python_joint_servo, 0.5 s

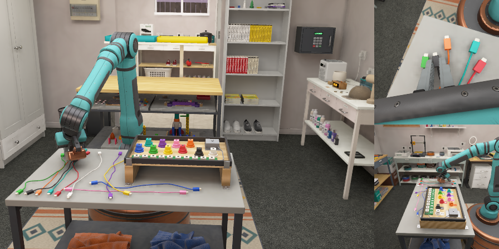R joints -12 3 117 -25 89 -38, 549 7 19, -34 -50 -80, -83 56 0, 12. Camera 1610 1023 568, -87 -39 -29, -42 91 2
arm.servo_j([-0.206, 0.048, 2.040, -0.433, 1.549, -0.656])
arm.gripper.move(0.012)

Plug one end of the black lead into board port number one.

arm.servo_j([-0.208, 0.025, 1.999, -0.423, 1.588, -0.689])
arm.gripper.move(0.000)
